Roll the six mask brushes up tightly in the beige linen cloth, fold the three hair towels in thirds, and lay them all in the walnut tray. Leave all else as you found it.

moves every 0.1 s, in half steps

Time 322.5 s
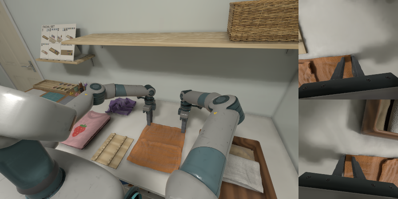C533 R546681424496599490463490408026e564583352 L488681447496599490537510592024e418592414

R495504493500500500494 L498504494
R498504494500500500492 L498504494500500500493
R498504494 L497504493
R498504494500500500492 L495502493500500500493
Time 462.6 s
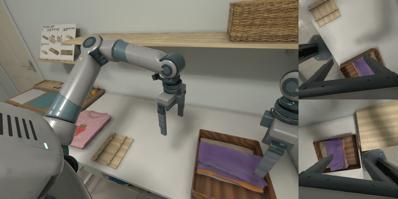C533 R582605318504600504434506425122e583540231 L515607365504600504566494575123e440533402

R432474470499516501506 L410480523500516500505e419508531
R440484474499514501500 L420488518499514501500e430508525
R448490476499512501500 L433492514499512501500
R465494484 L455496507
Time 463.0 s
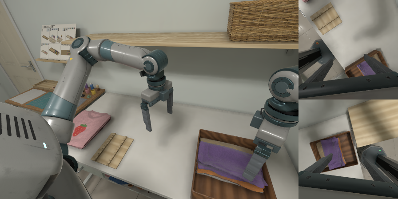C533 R572602314505600503428506431128e581536228 L503605368505600503572495570128e426534406

hold
R493498496 L490498499
hold
hold
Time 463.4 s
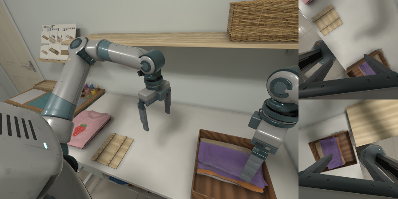C533 R571602314504600503428505431128e581536227 L501605368504600503572495569128e424534407

hold
hold
hold
hold
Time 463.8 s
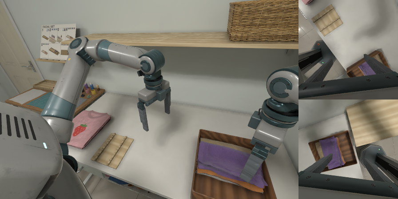C533 R571602314504600503428505431128e581536227 L501605368504600503572495569128e424534407

hold
hold
